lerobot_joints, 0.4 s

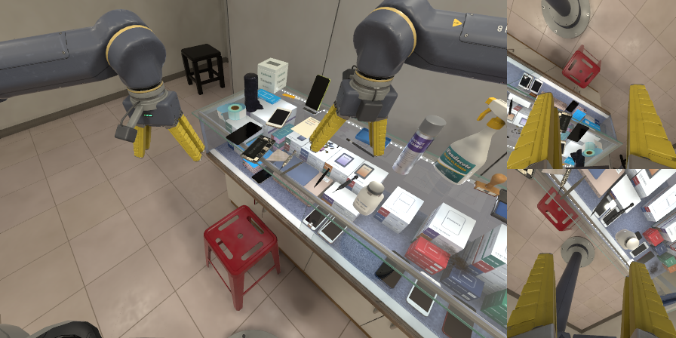R joints 102 37 -89 115 -116 114 -142, 507 -146 1142, 0 0 -100, 4 -100 0, 110. L joints 98 54 -86 126 -119 118 -145, 457 261 1119, 0 -1 -100, -4 100 -1, 110. Camera 99 11 1485, 68 9 -73, 14 -99 0
{"right_j1.pos": 101.9, "right_j2.pos": 36.5, "right_j3.pos": -88.9, "right_j4.pos": 114.5, "right_j5.pos": -115.6, "right_j6.pos": 114.4, "right_j7.pos": -141.6, "right_grip.pos": 100, "left_j1.pos": 97.9, "left_j2.pos": 54.1, "left_j3.pos": -85.7, "left_j4.pos": 125.7, "left_j5.pos": -119.3, "left_j6.pos": 117.8, "left_j7.pos": -144.9, "left_grip.pos": 100}

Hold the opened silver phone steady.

{"right_j1.pos": 101.9, "right_j2.pos": 36.6, "right_j3.pos": -88.9, "right_j4.pos": 114.5, "right_j5.pos": -115.6, "right_j6.pos": 114.4, "right_j7.pos": -141.6, "right_grip.pos": 100, "left_j1.pos": 97.9, "left_j2.pos": 53.3, "left_j3.pos": -87.7, "left_j4.pos": 124.7, "left_j5.pos": -112.6, "left_j6.pos": 109.7, "left_j7.pos": -140.9, "left_grip.pos": 100}
